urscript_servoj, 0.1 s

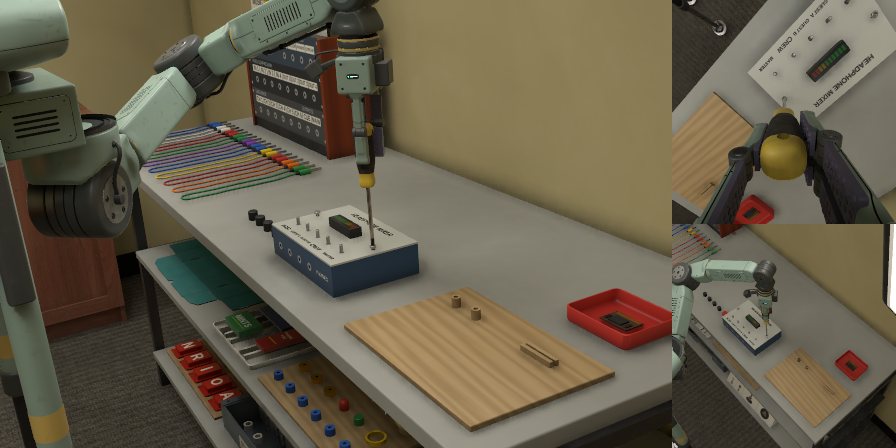R joints -45 106 65 105 67 109 160, 651 -75 229, 0 0 -100, 73 68 0, 31. Torso joints 610. Base. Camera -8 -1182 576, 44 83 -34, 86 -50 -8
servoj([-0.7919, 1.8522, 1.1287, 1.8245, 1.1666, 1.9059, 2.8000])
rq_move(190)
set_torso([0.610])
set_base([0.000, 0.000, 0.0000])

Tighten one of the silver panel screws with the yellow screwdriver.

servoj([-0.7943, 1.8675, 1.1326, 1.8153, 1.1566, 1.9002, 2.7296])
rq_move(214)
